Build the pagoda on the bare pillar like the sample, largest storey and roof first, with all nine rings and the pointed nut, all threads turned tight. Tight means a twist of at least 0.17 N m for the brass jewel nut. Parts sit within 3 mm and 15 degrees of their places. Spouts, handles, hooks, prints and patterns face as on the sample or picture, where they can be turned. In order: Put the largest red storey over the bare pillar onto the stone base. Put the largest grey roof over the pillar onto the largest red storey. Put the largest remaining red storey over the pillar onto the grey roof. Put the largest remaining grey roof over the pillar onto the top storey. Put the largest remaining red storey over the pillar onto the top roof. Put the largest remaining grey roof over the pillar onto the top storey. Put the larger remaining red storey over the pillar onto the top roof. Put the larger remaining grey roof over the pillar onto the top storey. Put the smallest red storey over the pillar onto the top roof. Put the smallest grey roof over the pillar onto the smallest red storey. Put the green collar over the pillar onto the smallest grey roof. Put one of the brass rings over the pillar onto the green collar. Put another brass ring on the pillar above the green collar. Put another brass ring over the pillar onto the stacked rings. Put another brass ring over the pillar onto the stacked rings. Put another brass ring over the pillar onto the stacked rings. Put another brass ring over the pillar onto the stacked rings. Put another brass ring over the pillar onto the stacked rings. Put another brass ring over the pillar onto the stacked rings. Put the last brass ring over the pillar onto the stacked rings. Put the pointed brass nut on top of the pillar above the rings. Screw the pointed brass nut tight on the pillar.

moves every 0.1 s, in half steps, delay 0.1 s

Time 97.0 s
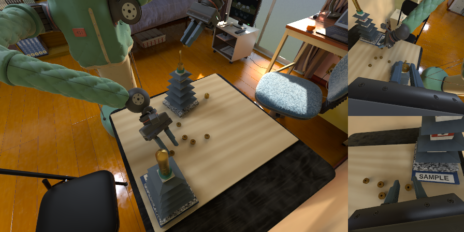C550 R496631317553567448430500428034e350544356 L509567389439567457442500581020e535481531

R498534502 L475500485
R496534502e516532499 L475502485
R496528504 L481500489
R498512504500502500481 L488498495
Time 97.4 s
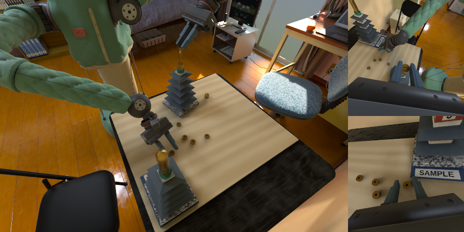C550 R496638317553567448430500428034e350549355 L505568386439567457442500581020e535480527

R500502502 L494500502
L496504504
L498506502
L498504500
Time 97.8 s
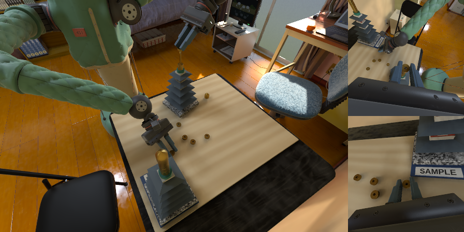C550 R496640317553567448430499429021e351551355 L504569385439567457442500581020e536481526

R496496502500500498494
L496498502
hold
hold
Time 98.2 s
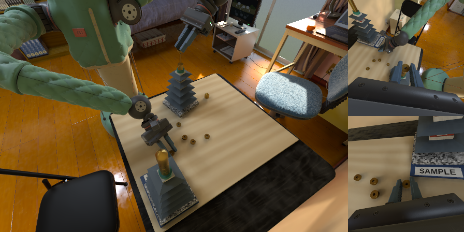C550 R496640317553567448430500429021e350551355 L504570385439567457442500581020e536481526

R500490506 L498506502e511504479
R499482512 L498518502
R501470520 L498536502
R502460530 L498548502
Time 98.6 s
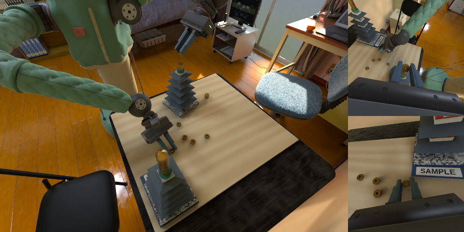C550 R496638319553567448430500429021e351550355 L504572385439567457442500581020e537481525

R506448540e510470509 L498562502
R508442548e513456513 L498552498
R503432554 L496520502
R495428560 L494504504
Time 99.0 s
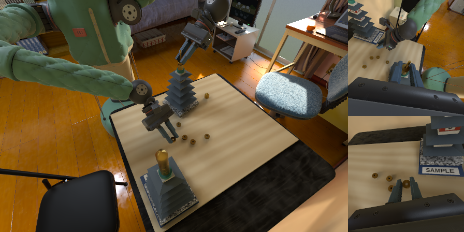C550 R497627328553567448430500429021e351542357 L504582385439567457442499581020e541486522

R491434560
R493438560e505460512 L498498502500500500517
R491442560 L498498500500500500500
R489440562
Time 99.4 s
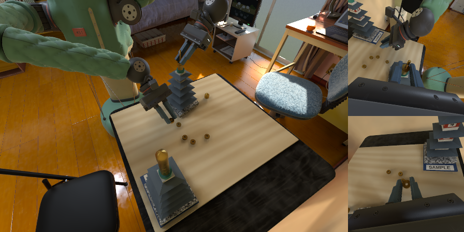C550 R496613340553567448430500429021e349532359 L504583385439567457442500581020e541486522

R487442561e501466512
R487442563e503462514 L498496504
R485442565e501462514 L507496510
R485446563e501466514 L521498515500502500500e508510498
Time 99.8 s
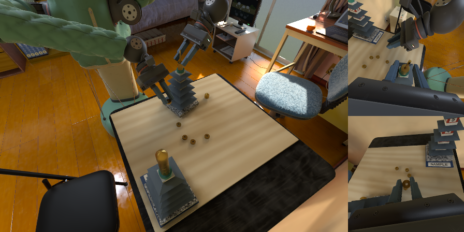C550 R494601354553567448430500429021e347522362 L504583385439567457442500581037e541486522

R487446563e503468516 L543506512500504500500e516522495
R489444566e505466516 L564518505500508500500e529536485
R491444564e509466518 L571532486500512500500e542550462
R495444564e511466519 L572546466500512500500e549562436
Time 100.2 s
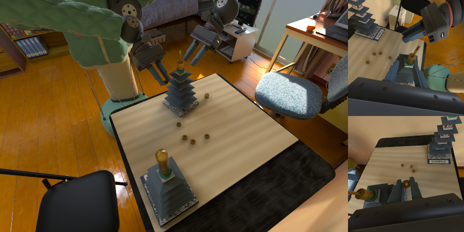C550 R491590367553567448430500429021e346513365 L515586387437567459445500584037e544489523

R501446558e517470521 L555554447500512498500e554576425
R505446556e521472521 L537552438500512498500
R511450551e525476519 L521548437500512500500
R516452547e531482520 L509544438498510500500
